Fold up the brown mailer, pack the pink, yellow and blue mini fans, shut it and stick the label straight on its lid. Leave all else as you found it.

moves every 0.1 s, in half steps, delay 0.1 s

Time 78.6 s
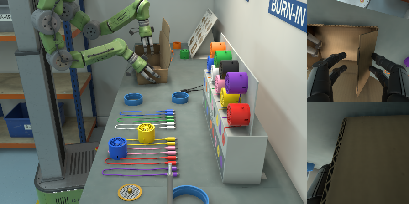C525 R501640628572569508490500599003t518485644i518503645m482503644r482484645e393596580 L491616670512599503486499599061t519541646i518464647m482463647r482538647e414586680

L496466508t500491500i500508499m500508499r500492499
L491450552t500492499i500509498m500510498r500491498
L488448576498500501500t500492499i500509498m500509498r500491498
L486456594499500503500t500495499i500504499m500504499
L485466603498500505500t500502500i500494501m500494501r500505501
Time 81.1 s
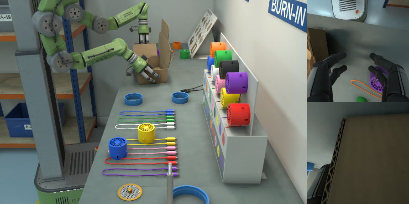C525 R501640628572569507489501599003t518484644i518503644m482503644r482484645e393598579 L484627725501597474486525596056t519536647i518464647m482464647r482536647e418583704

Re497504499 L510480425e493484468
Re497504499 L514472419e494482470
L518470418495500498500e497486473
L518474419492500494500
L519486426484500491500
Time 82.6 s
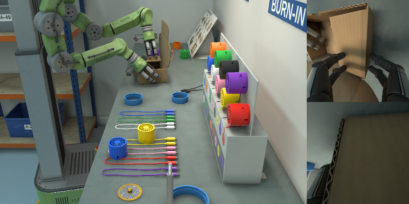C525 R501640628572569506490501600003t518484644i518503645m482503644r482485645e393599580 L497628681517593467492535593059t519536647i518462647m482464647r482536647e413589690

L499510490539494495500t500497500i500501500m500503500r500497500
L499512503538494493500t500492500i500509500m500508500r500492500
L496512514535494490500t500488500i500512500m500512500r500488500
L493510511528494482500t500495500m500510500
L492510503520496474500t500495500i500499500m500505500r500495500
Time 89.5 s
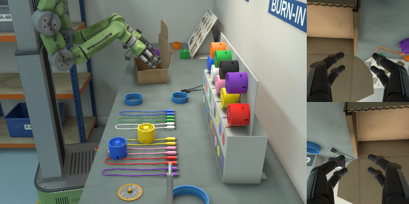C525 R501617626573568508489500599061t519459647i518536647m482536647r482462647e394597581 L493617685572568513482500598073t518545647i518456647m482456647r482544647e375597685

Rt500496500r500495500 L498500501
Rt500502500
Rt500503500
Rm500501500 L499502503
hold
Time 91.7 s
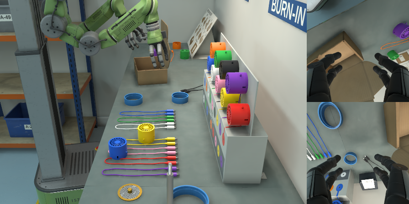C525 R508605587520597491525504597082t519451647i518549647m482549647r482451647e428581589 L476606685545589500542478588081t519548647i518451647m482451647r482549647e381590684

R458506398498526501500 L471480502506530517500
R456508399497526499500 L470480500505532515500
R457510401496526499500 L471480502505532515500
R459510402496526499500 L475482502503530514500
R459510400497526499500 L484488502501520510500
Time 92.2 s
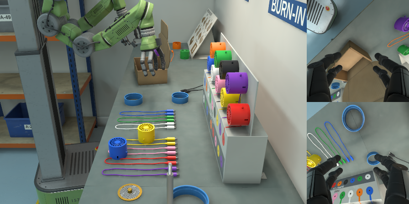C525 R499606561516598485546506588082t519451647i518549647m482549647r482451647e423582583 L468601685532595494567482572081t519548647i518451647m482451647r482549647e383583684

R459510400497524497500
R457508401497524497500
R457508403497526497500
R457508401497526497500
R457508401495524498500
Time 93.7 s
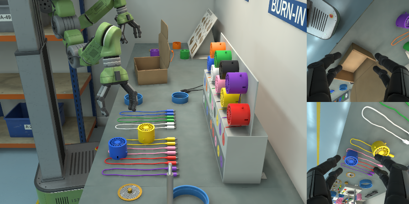C525 R468614482510595471592503540082t519451647i518549647m482549647r482451647e423587558 L466600685527596492574484565081t519548647i518451647m482451647r482549647e384579684

R468504426494520496500
R473504440496516495500
R484500465
hold
hold
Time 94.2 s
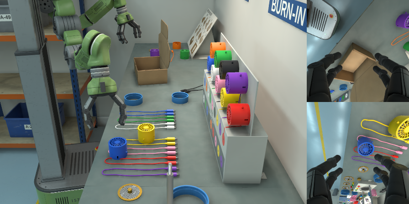C525 R460616464509594468597500525082t519451647i518549647m482549647r482451647e423585549 L466600685527596492574484565081t519548647i518451647m482451647r482549647e384579684

hold
hold
R498498501
R499496503
hold
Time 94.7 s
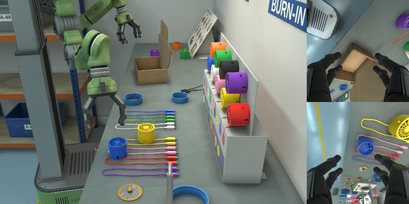C525 R461616464509594467597500526082t519451647i518549647m482549647r482451647e423585549 L466600685527596492574484565081t519548647i518451647m482451647r482549647e384579684

hold
hold
R504498518500488500500
R512498534500476500500
R516500539500472500500
R514498535500474500500
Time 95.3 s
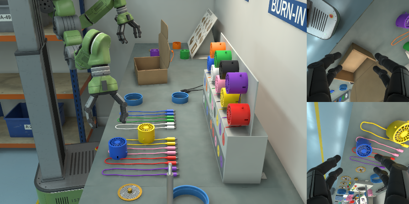C525 R462616468511594468594500534082t519451647i518549647m482549647r482451647e422586551 L466600685527596493574484565081t519548647i518451647m482451647r482549647e384579684

R508498523500484500500
hold
hold
hold
hold
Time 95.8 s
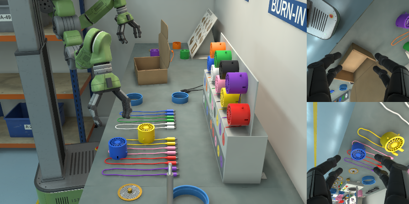C525 R464616472515594469589500545082t519451647i518549647m482549647r482451647e421587554 L466600685527596492574484565081t519548647i518451647m482451647r482549647e384579684

R502520493
R507544485
R510564480
R511570477
R509566478
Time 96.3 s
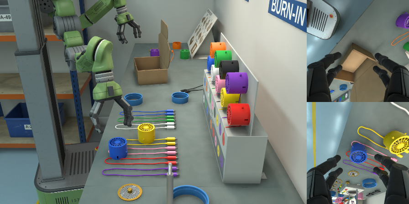C525 R466624469515594470590500545082t519451647i518549647m482549647r482451647e422588553 L466600685527596492574484565081t519548647i518451647m482451647r482549647e384579684

R508558480
R506546487
R505536490
R502520495
hold
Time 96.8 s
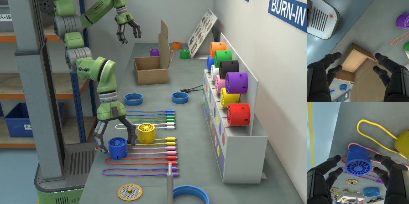C525 R468638464515594470590500545082t519451647i518549647m482549647r482451647e423589551 L466600685527596492574484565081t519548647i518451647m482451647r482549647e384579684

hold
Rt500503500i500498500m500498500r500502500
Rt500508500i500493500m500492500r500507500
Rt500511500i500489500m500488500r500511500
Rt500509500i500489500m500488500r500511500
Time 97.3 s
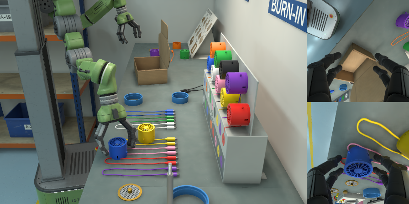C525 R468639464515594469590500545073t519456647i518545647m482545647r482455647e423589551 L466600685527596492574484565081t519548647i518451647m482451647r482549647e384579684

Rt500509500i500488500m500488500r500512500
Rt500511500i500488500m500488500r500512500
Rt500512500i500488500m500488500r500512500
Rt500502499i500496499m500498499r500503499
Rt500506498i500488497m500493498r500506498
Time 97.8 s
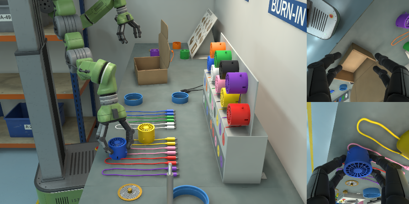C525 R468639464515594469590500545053t519466648i518535648m482530647r482470647e423589551 L466600685527596492574484565081t519548647i518451647m482451647r482549647e384579684

Rt500511497i500481495m500486496r500512496
Rt500513497i500481495m500486496r500514496
hold
Rm500488497
Rr500512497
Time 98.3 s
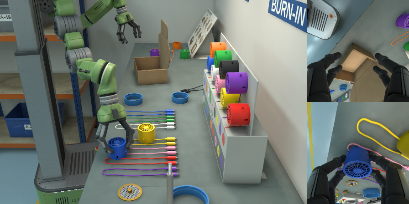C525 R468639464515594469590500545052t519466647i518534647m482528646r482471646e423589551 L466600685527596492574484565081t519548647i518451647m482451647r482549647e384579684

Rm500489497
R498494501
R498470501
R499444504500498500500
R503422520500496500500
R508420540501492504500
R514438569501488508500
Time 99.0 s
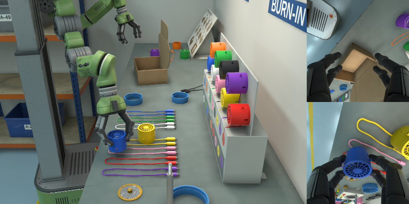C525 R469630466515594470589500546052t519466647i518534647m482528646r482471646e423588551 L466600685527596493574484565081t519548647i518451647m482451647r482549647e384579684

R520464595501484510500
R524484606503482509500
R525490608504480511500
R524492610504480511500
R524490610504480511500
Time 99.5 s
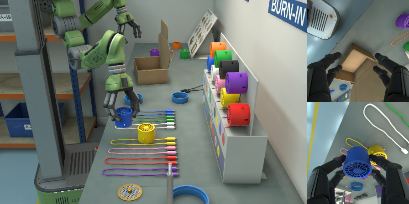C525 R474620488512595472582507558052t519466647i518534647m482528646r482471646e423589562 L466600685527596493574484565081t519548647i518451647m482451647r482549647e384579684

R523490608503480509500
R525492608503480509500
R524492610506480511500
R524490610506480511500
R524492610505480509500
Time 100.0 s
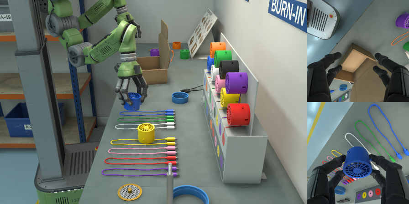C525 R480618516508597476569512571052t519466647i518534647m482528646r482471646e420590574 L466600685527596493574484565081t519548647i518451647m482451647r482549647e384579684

R526492610505480509500
R525492608505480509500
R523492608505478509500
R523492608505478509500
R523490608505480509500
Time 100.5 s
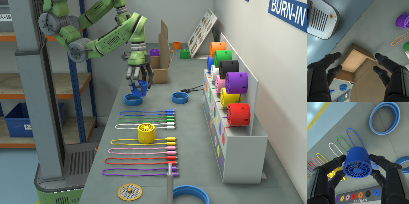C525 R486616544504598480554515583052t519466647i518534647m482528646r482471646e419587581 L466600685527596493574484565081t519548647i518451647m482451647r482549647e384579684

R523490608505480509500
R523490608507480508500
R523492608507480508500
R523492608507480508500
R522492607506480506500
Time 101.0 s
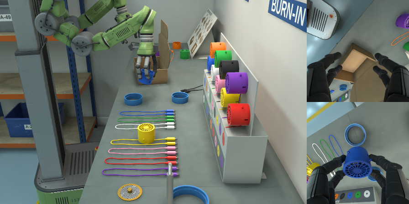C525 R493614572499599484537515591052t519466647i518534647m482528646r482471646e422581586 L466600685527596492574484565081t519548647i518451647m482451647r482549647e384579684

R521490607508480504500
R515490609508478499500
R507492610508478493500
R498496609510478486500
R491496609510478482500
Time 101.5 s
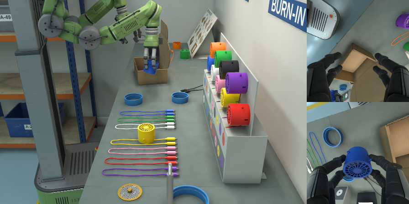C525 R497612601500599489519511597052t519466647i518534647m482528646r482471646e427577592 L466600685527596492574484565081t519548647i518451647m482451647r482549647e384579684

R489496608510478480500
R489496608508478480500
R491496607508478480500
R491496607507478478500
R491496601505480479500
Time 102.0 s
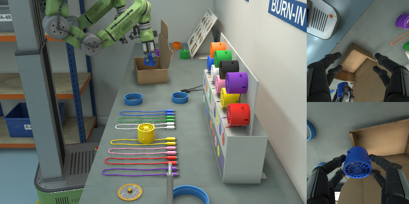C525 R496612629518598497501503600052t519466647i518534647m482528646r482471646e425586599 L466600685527596492574484565081t519548647i518451647m482451647r482549647e384579684

R490498592506482481500
R492498575505486485500
R493498558504488488500
R496498531
hold
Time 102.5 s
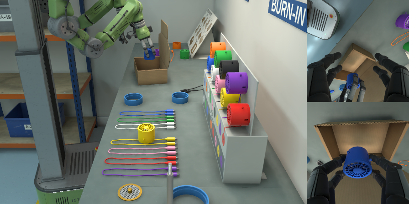C525 R494611652533594504486500599052t519466647i518534647m482528646r482471646e424591605 L466600686527596492574484565081t519548647i518451647m482451647r482549647e384579684

R499498498
hold
hold
hold
R499500496
R498500494499500498500i501482496m501490498r501511498
